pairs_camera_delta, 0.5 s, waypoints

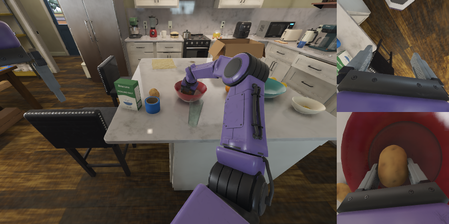R 132 -136 853, 0 36 93, 88 45 -17, 65. L -263 -12 226, 0 76 64, -69 47 -56, 94. Camera 495, 0 -77 -64

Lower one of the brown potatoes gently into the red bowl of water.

R: position x=+0 y=+9 z=+10 rotation rx=+0.1 ry=+0.0 rz=+0.0 grip=-5 | L: position x=+0 y=+0 z=+0
